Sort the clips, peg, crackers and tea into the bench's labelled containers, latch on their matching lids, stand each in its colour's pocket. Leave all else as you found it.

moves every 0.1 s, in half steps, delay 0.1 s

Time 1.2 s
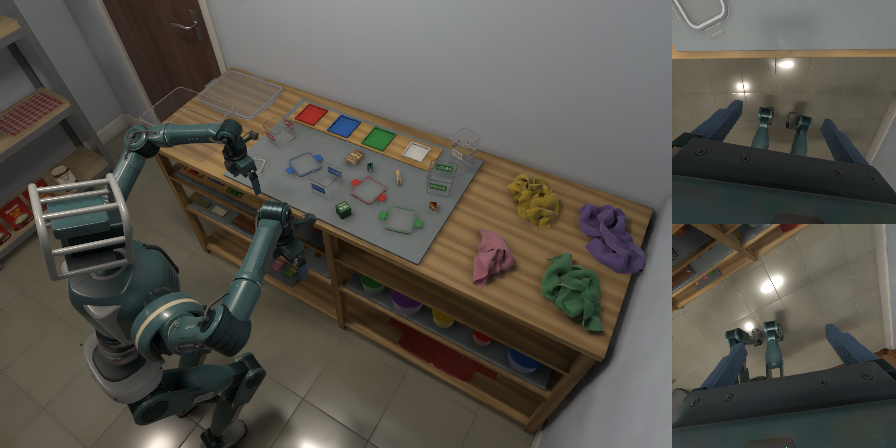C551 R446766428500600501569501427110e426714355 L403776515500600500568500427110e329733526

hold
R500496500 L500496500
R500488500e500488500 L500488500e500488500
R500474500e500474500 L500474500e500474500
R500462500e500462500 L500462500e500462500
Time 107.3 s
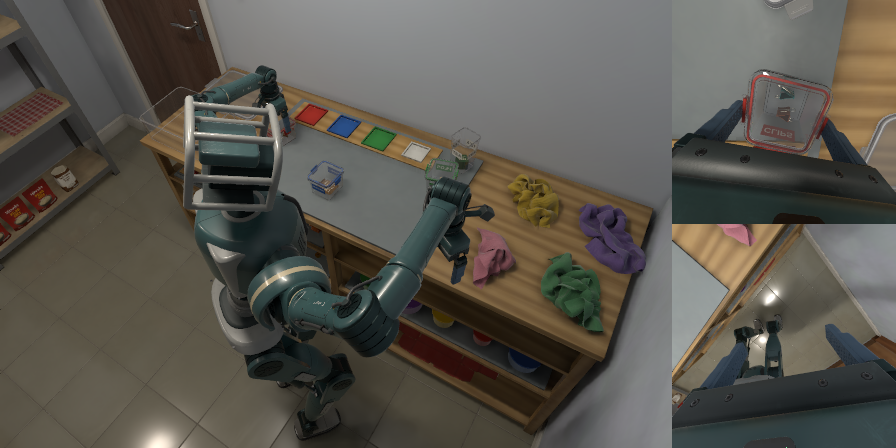C551 R540724398500600501541501409110e497673337 L419793609504600498432504573106e374725551

L495540506512500514490
L495542506512500514490
L495540506
L496532504500500503500
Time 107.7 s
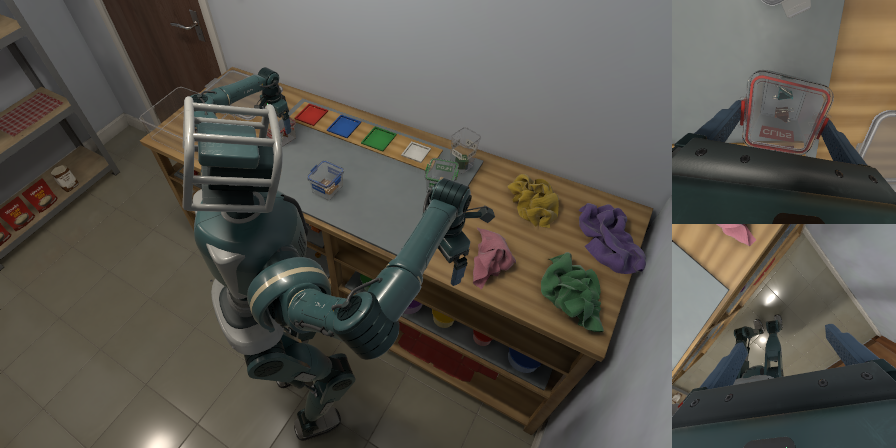C551 R540724397500600501541501409110e497673336 L419794609499600503432497573105e374725551

L499524501496500499500
L500522500496500499500
hold
hold
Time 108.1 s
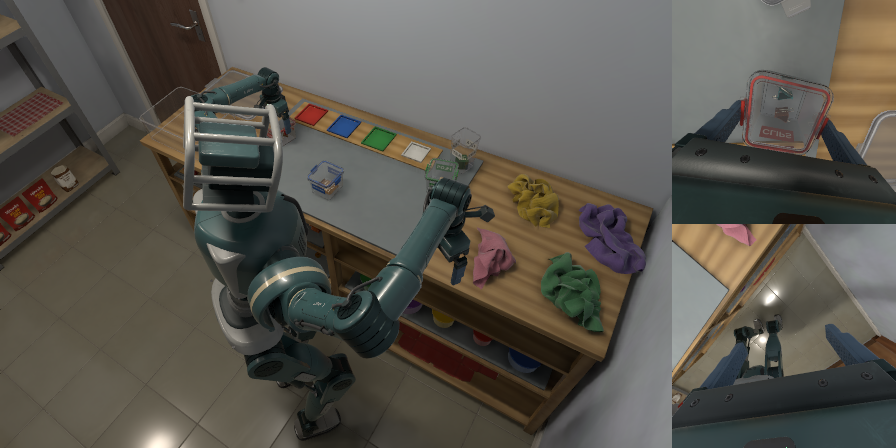C551 R540724398500600501541501409110e497673336 L419794610500600502432498573105e373725551

hold
L500522500496500499510
hold
L499506501
L498462496
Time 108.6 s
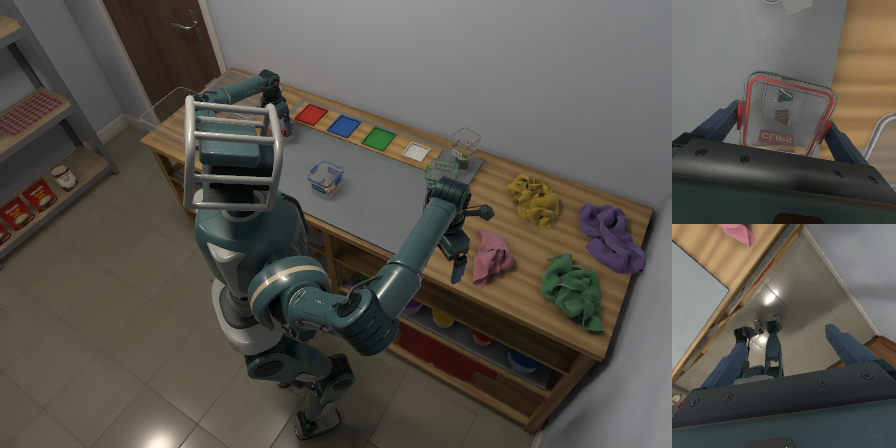C551 R540724399500600501541501409110e497673336 L419797610500600501432499573110e374726551

L494432489
L476438461500506500500e449500472
L457458431500512500500e424504452
L444478410500514500500e414504437
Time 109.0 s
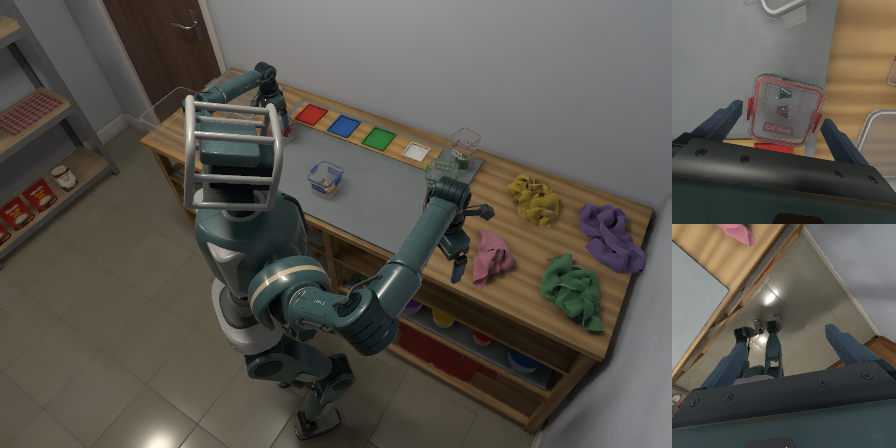C551 R540724398500600501541501409110e497673337 L417787606500600501433500574110e369725548

L439494403499514499500e416500429
Re501500499 L438510402497514500500e423502421
L441524405497516500500e431500418
Re503500497 L448542414500514500500e444502424
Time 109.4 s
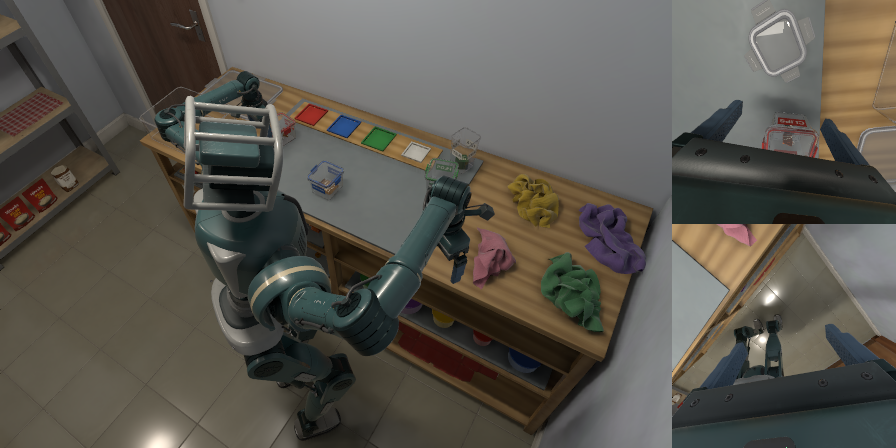C551 R540724398500600501541501409110e497673337 L404785587500600501441500580110e351726533

L456558427500512500500e461504437
L474558454e479502464
Re496496502 L486548479497504500500e492504488
L495528493
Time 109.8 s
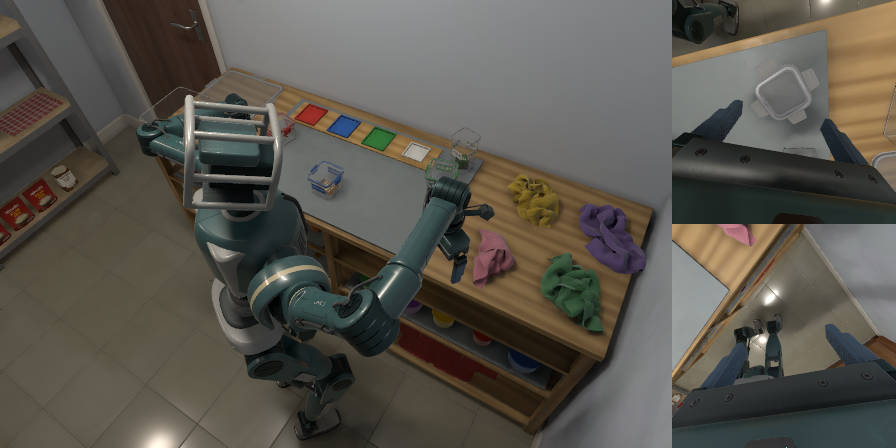C551 R540724398500600501541501409110e497673336 L395795573500600501448499585110e342726520

hold
hold
hold
L497520500
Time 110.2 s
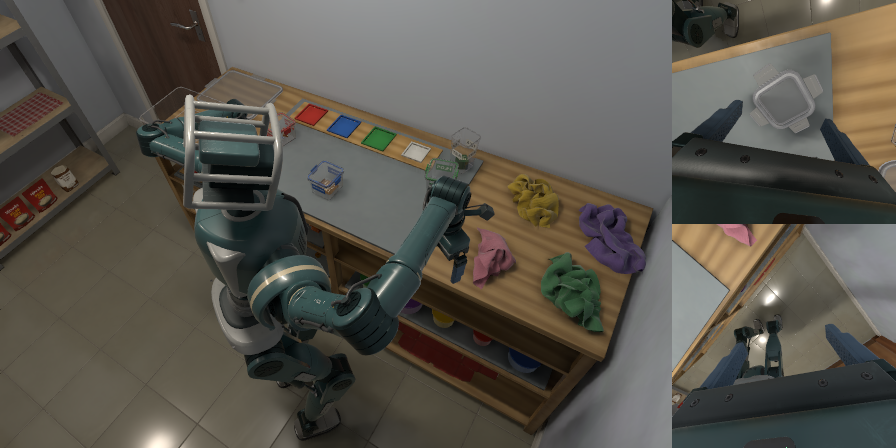C551 R540724398500600501541501409110e497672337 L394798572500600500448500586110e342727520

L496540499500498500500
L499546499
L499540499
L500532500e505508507
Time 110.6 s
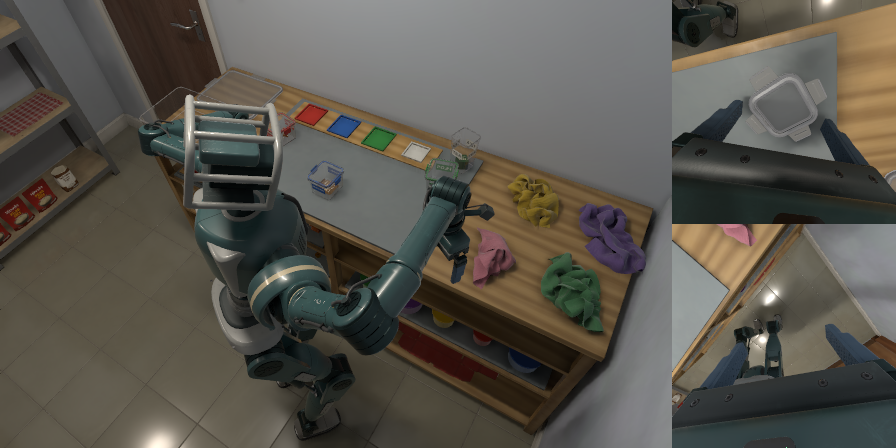C551 R540724398500600501541501409110e497672337 L394805572500600500448500585110e343727521

L500524500e501512501
L500514500e500508500
hold
hold
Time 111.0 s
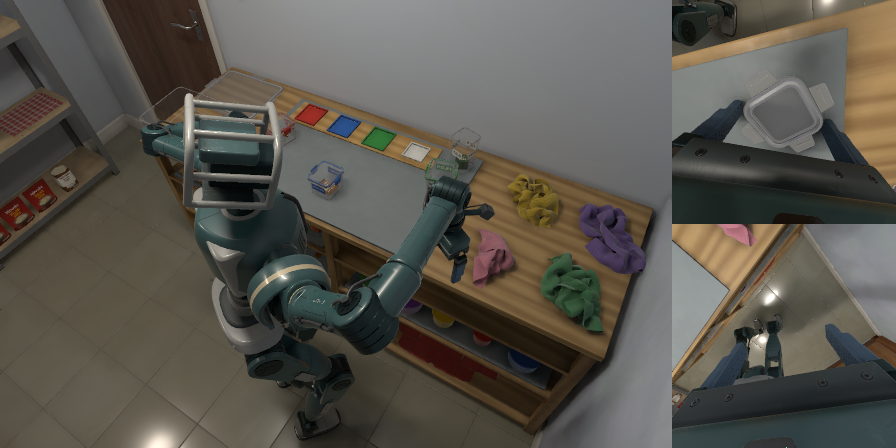C551 R540724398500600501541501409110e497672337 L394810572500600500448500585110e343729522

hold
hold
L500500500500500500460
L500500500500500500460
L500500500500500500460
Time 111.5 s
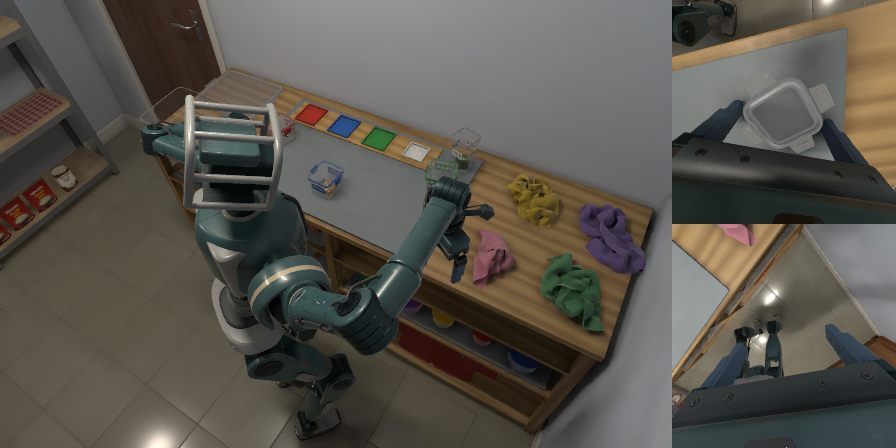C551 R540724398500600501541501409110e497673337 L394810572500600500448500585110e343729522

L500500500500500500490
L500500500500500500490
L500500500500500500490
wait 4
L500480500
L500458500
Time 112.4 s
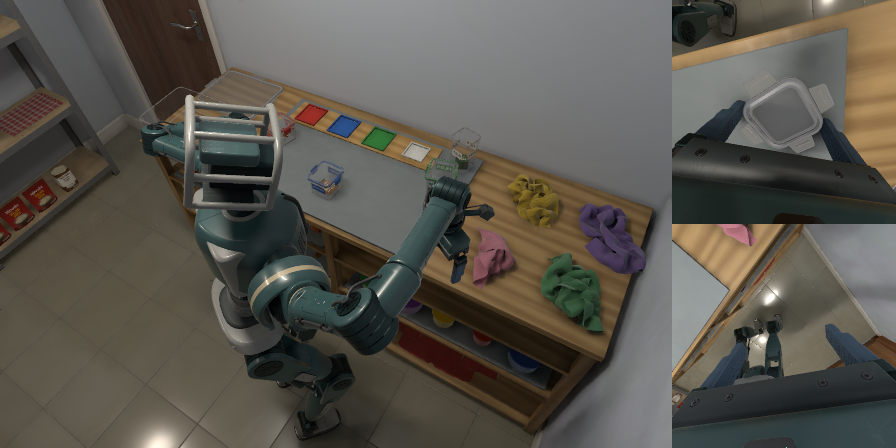C551 R540724398500600501541501409110e497673337 L394810572500600500448500585105e343729522

L500434500
L500418500e489492482
L500414500e491492486
L500420500e494490492
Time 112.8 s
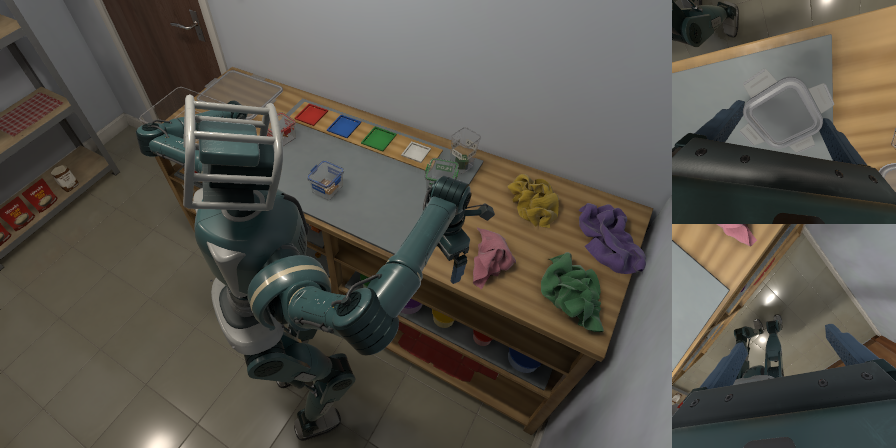C551 R540724398500600501541501409110e497672337 L394797572500600500448500585105e341726519

L499438501e496492496
L500456500
L500478500
hold
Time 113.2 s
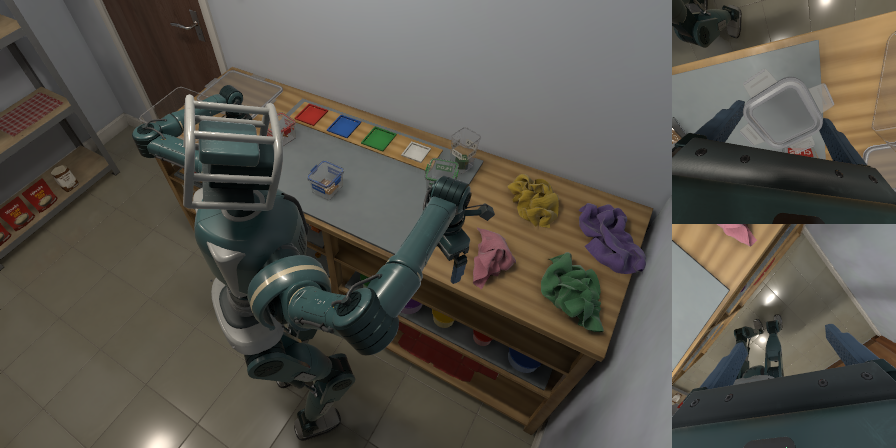C551 R540724398500600501541501409110e497672337 L394784572500600500448500585105e341725518

hold
hold
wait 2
L501502501
hold
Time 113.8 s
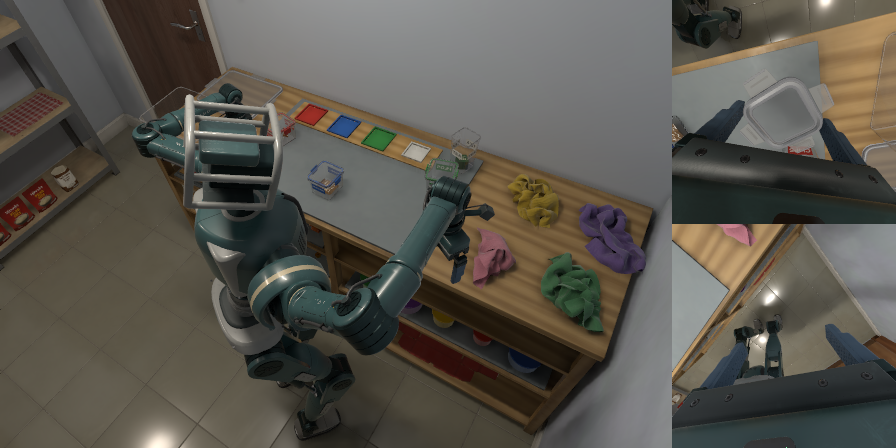C551 R540724398500600501541501409110e497672337 L394783572500600500448500585105e341724518

hold
hold
B501499497
B504498487
B508497473
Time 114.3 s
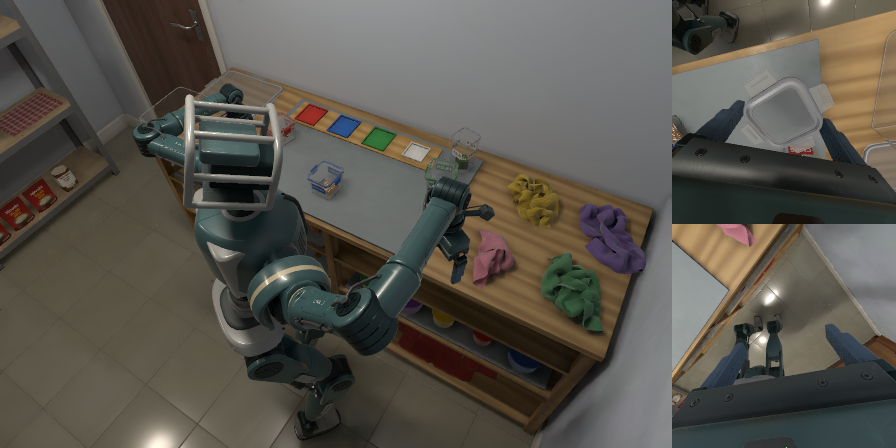C551 R540724398500600501541501409110e497672336 L395783572500600500448500585105e341724518

B513495459
B516493447
B519492437
B521491430
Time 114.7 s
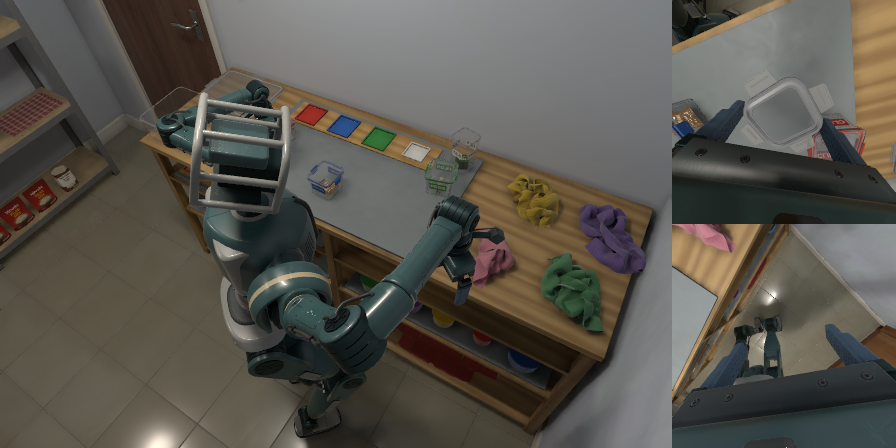C551 R542724383500600501529501404110e492672329 L420783574500600500460500591105e357724527

B522490426
B522489424
B522489426
L499500499 B521490430
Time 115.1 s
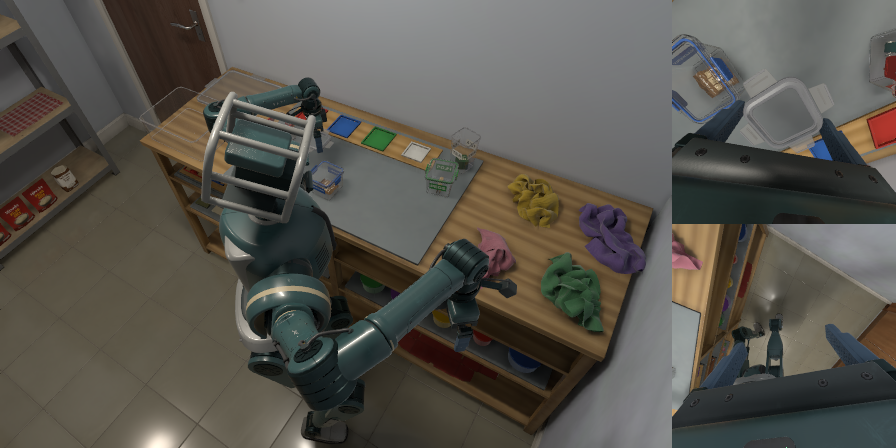C551 R540724357501600501507501400110e480672316 L463783570500600500481500598105e390724538

B519492437
B516493446
B512495458
B508496472
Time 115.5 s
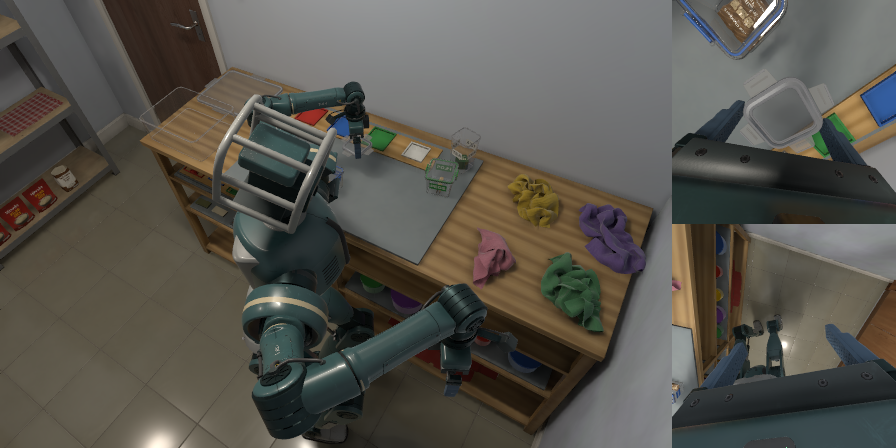C551 R535724337501600501489501401110e467672306 L497783561500600500498500600105e421724541

B504498486
hold
hold
hold
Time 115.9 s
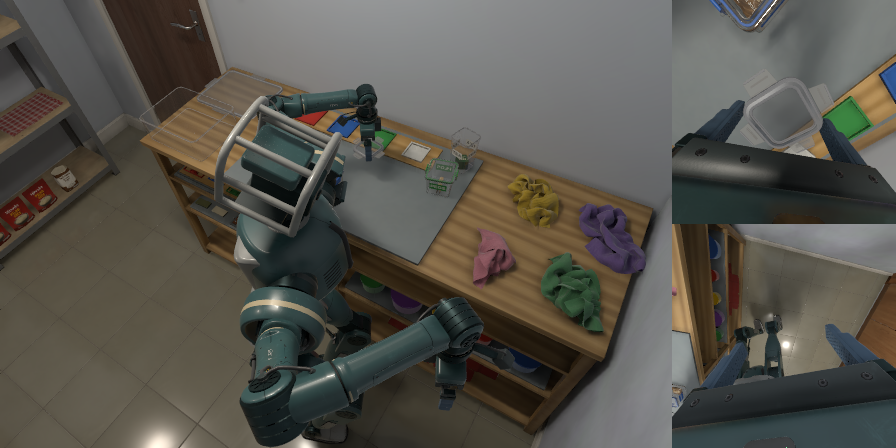C551 R533724333501600501486501401110e463672304 L503783558500600500502500600105e430724541

hold
hold
L517484499
L537468501
L565460500500502500500
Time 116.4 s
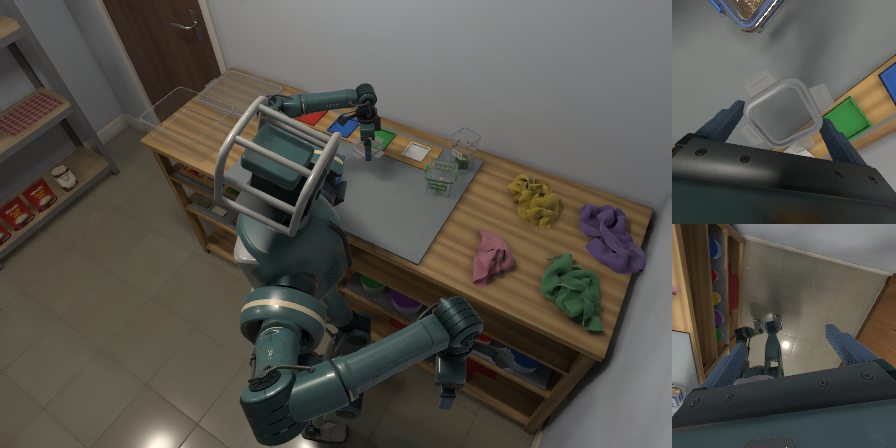C551 R533724333501600501486501401110e463672304 L504782558500600500502500600105e431724542

L586460501500504500500e579500535
L599462501e601502535
L603464503500502500500e603502530
L605468501501504501500e606498521
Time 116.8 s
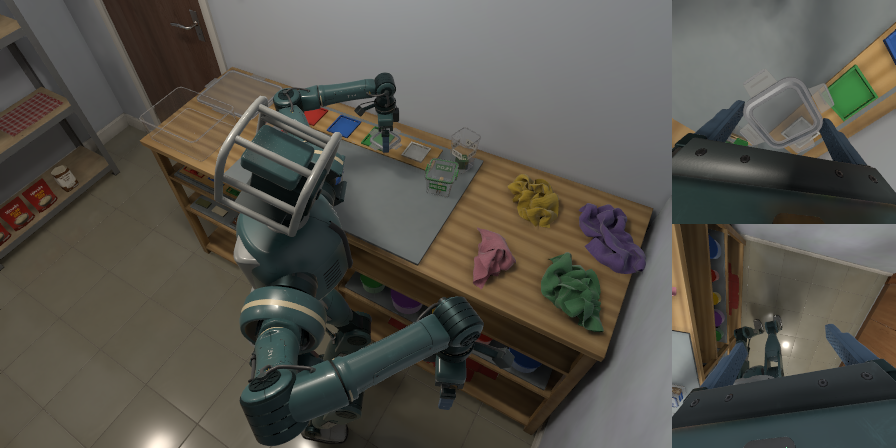C551 R533724333501600501486501401110e463672304 L521774558500600500504500600105e446724548

L606470500e607500514
L608472501501504499500
L609472502
L608476501500504500500
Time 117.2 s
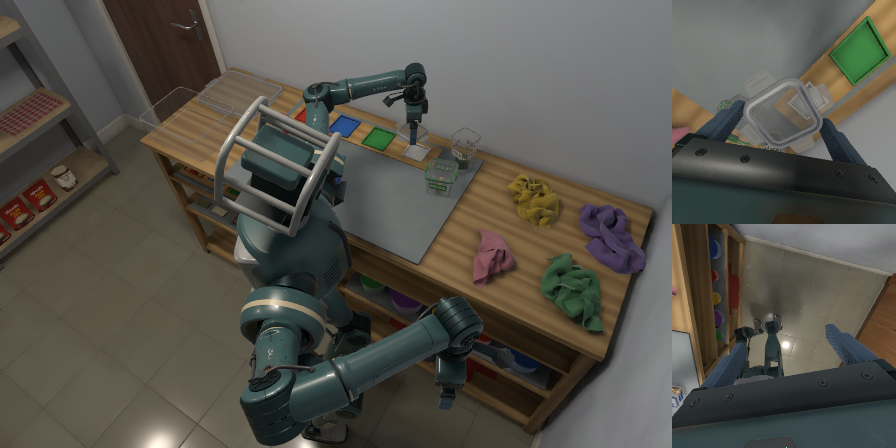C551 R533724333501600501486501401110e463673304 L544767557500600500506500600105e470724551

L608480501
L605484501501502499500
L596490502501502499500
L574502503
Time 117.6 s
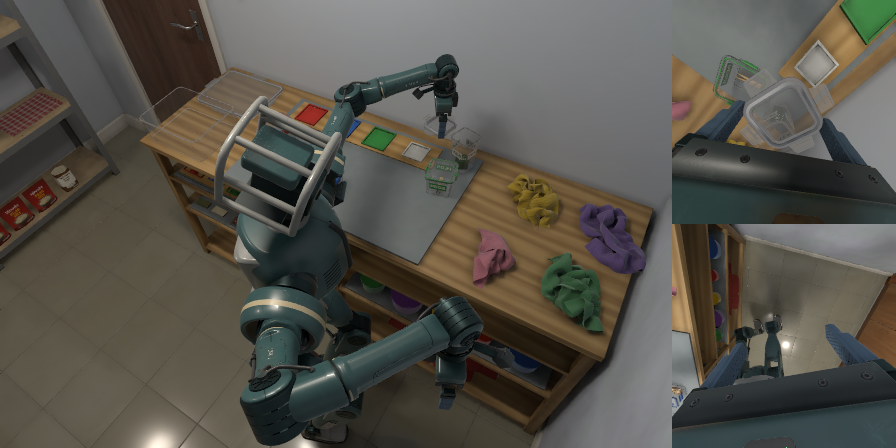C551 R533724333501600501486501401110e463672304 L566763557499600499508501600105e494724547

L548510504501502499500
L521508503
hold
L499500501
